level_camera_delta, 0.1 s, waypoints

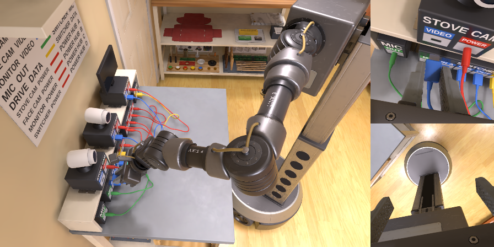R 344 412 1036, 0 100 0, 60 0 80, 110. L -239 764 386, -66 75 1, 2 0 100, 20. Base. Camera 924, -1 78 63, 100 1 0

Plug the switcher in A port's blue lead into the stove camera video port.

R499500501 L485510498500504502480 B500500500
